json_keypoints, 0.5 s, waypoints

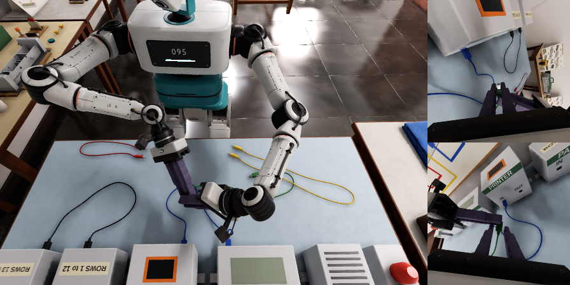R 526 52 898, 64 40 -66, -20 -74 -64, 30. L 558 53 899, -20 -74 -65, -17 -62 76, 13. Base. Camera 781 160 1544, -57 -5 -82, -7 100 -1
{"right": {"points": [449.9, 4.1, 976.7, 531.4, 70.5, 913.7, 521.5, 33.6, 881.7]}, "left": {"points": [581.5, 141.2, 976.6, 555.1, 42.4, 911.7, 560.6, 62.9, 886.6]}, "base": [0.0, 0.0, 0.000]}

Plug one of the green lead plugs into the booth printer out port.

{"right": {"points": [449.3, 4.8, 976.9, 528.4, 59.5, 904.3, 524.3, 44.7, 891.5]}, "left": {"points": [581.5, 141.1, 976.6, 556.1, 46.3, 906.8, 559.4, 58.8, 891.5]}, "base": [0.1, 0.0, 0.000]}
